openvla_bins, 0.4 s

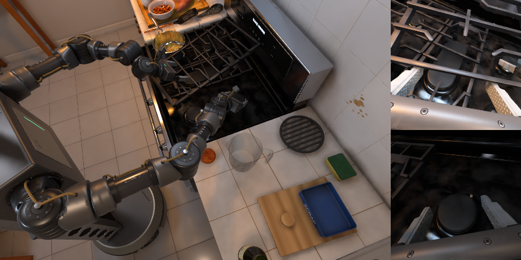R 205 -157 1044, 55 -31 77, 78 51 -35, 86. L -66 -283 1021, 74 -13 66, 54 70 -46, 110. Base. Camera 1767, -9 -47 -88

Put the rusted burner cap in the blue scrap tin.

110 134 90 128 128 128 200 128 128 128 128 128 128 255 128 128 128
